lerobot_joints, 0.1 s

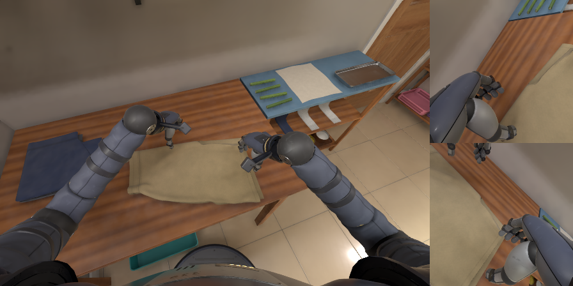R joints 15 31 -34 130 23 -85 25, 430 -115 156, 0 1 -100, 91 41 0, 64, tips 15 7 125, 21 86 126, 4 86 125, -12 87 122, -27 89 109. L joints 26 27 -34 114 21 -85 30, 521 135 157, 0 0 -100, -98 22 0, 64, tips 15 -7 125, 21 -86 126, 4 -86 125, -12 -87 122, -27 -89 109. Torso joints 767. Base. Camera 122 -1 687, 57 -1 -82, -1 -100 0
{"right_j1.pos": 15.1, "right_j2.pos": 31.3, "right_j3.pos": -33.5, "right_j4.pos": 130.1, "right_j5.pos": 23.4, "right_j6.pos": -85.4, "right_j7.pos": 24.7, "right_grip.pos": 67, "right_thumb_x.pos": 15.3, "right_thumb_y.pos": 7.0, "right_thumb_z.pos": 124.7, "right_index_x.pos": 21.1, "right_index_y.pos": 86.2, "right_index_z.pos": 125.5, "right_middle_x.pos": 4.0, "right_middle_y.pos": 86.4, "right_middle_z.pos": 125.3, "right_ring_x.pos": -12.3, "right_ring_y.pos": 87.1, "right_ring_z.pos": 121.9, "right_little_x.pos": -27.3, "right_little_y.pos": 88.9, "right_little_z.pos": 109.0, "left_j1.pos": 25.9, "left_j2.pos": 27.2, "left_j3.pos": -34.0, "left_j4.pos": 114.3, "left_j5.pos": 21.3, "left_j6.pos": -84.9, "left_j7.pos": 29.5, "left_grip.pos": 66, "left_thumb_x.pos": 14.6, "left_thumb_y.pos": -7.5, "left_thumb_z.pos": 124.7, "left_index_x.pos": 20.9, "left_index_y.pos": -86.4, "left_index_z.pos": 125.8, "left_middle_x.pos": 3.9, "left_middle_y.pos": -85.9, "left_middle_z.pos": 125.2, "left_ring_x.pos": -12.3, "left_ring_y.pos": -86.9, "left_ring_z.pos": 121.6, "left_little_x.pos": -27.4, "left_little_y.pos": -88.7, "left_little_z.pos": 109.0, "t1.pos": 766.9, "forward.pos": 0.0, "left.pos": 0.0, "turn_left.pos": 0.0}

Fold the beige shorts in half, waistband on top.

{"right_j1.pos": 16.8, "right_j2.pos": 29.8, "right_j3.pos": -35.4, "right_j4.pos": 129.3, "right_j5.pos": 24.0, "right_j6.pos": -85.6, "right_j7.pos": 23.2, "right_grip.pos": 67, "right_thumb_x.pos": 15.4, "right_thumb_y.pos": 6.8, "right_thumb_z.pos": 124.7, "right_index_x.pos": 21.1, "right_index_y.pos": 86.6, "right_index_z.pos": 125.5, "right_middle_x.pos": 4.1, "right_middle_y.pos": 86.5, "right_middle_z.pos": 125.4, "right_ring_x.pos": -12.3, "right_ring_y.pos": 87.5, "right_ring_z.pos": 121.9, "right_little_x.pos": -27.8, "right_little_y.pos": 89.5, "right_little_z.pos": 109.0, "left_j1.pos": 25.9, "left_j2.pos": 28.8, "left_j3.pos": -33.3, "left_j4.pos": 114.3, "left_j5.pos": 24.3, "left_j6.pos": -83.3, "left_j7.pos": 26.9, "left_grip.pos": 67, "left_thumb_x.pos": 14.7, "left_thumb_y.pos": -7.2, "left_thumb_z.pos": 124.7, "left_index_x.pos": 20.9, "left_index_y.pos": -86.5, "left_index_z.pos": 125.8, "left_middle_x.pos": 3.8, "left_middle_y.pos": -85.6, "left_middle_z.pos": 125.2, "left_ring_x.pos": -12.4, "left_ring_y.pos": -86.8, "left_ring_z.pos": 121.6, "left_little_x.pos": -27.4, "left_little_y.pos": -88.7, "left_little_z.pos": 109.0, "t1.pos": 766.9, "forward.pos": 0.0, "left.pos": 0.0, "turn_left.pos": 0.0}
